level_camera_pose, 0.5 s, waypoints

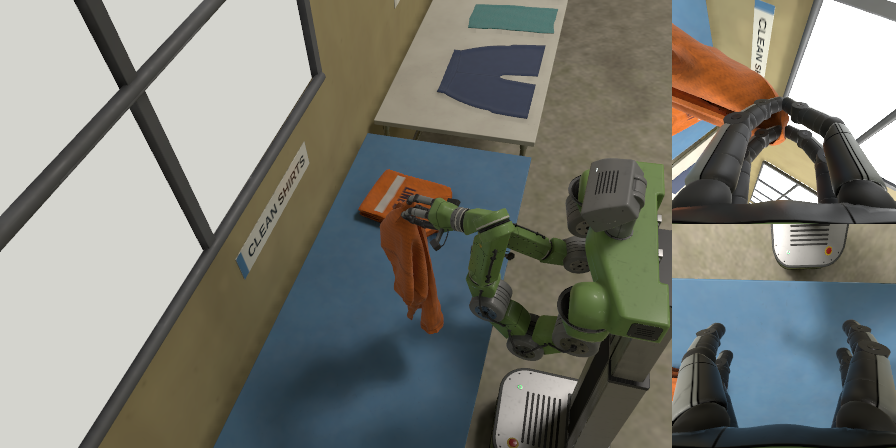R 301 1691 1154, 0 100 0, -31 0 -95, 126, tips 18 -74 147, 18 74 147, -18 74 147, -18 -74 147. L 43 1126 985, -74 33 58, -46 -89 -8, 0, tips 18 3 146, 18 -6 148, -18 -7 145, -18 6 145. Base. Camera 2710, -10 76 64, 99 13 0
R575923539500600500469500405126t500500500i500500500m500500500r500500500 L511781496426533558454411492000t500500500i500500500m500500500r500500500 B500500500

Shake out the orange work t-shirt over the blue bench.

L511757496426534558454412493000t500467475i500549458m500543466r500458466
